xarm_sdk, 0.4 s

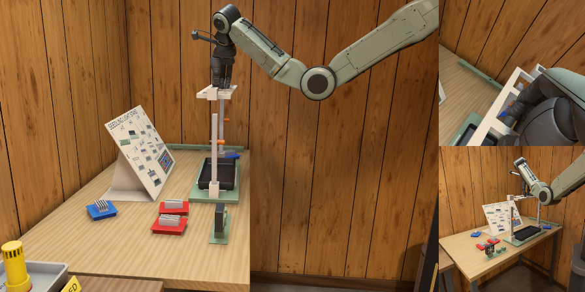R 539 512 366, 5 7 -100, 95 -30 3, 10, tips 20 42 148, 27 71 150, 5 71 149, -16 70 145. Base. Camera -667 800 489, 93 -23 -27, -24 -97 1
arm.set_servo_cartesian([539.5, 511.6, 366.5, 178.3, -4.9, 72.5])
arm.set_gripper_position(77)
arm.move_thumb(19.7, 41.6, 148.4)
arm.move_index(26.9, 71.4, 149.6)
arm.move_middle(5.1, 71.0, 149.2)
arm.move_ring(-16.1, 70.0, 145.2)
base.move(0.0, 0.0, 0.0)

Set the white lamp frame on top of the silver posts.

arm.set_servo_cartesian([540.9, 512.1, 338.0, 178.3, -4.2, 74.4])
arm.set_gripper_position(0)
arm.move_thumb(18.2, 59.8, 142.3)
arm.move_index(26.7, 59.9, 145.7)
arm.move_middle(5.4, 67.1, 147.7)
arm.move_ring(-15.5, 67.2, 144.5)
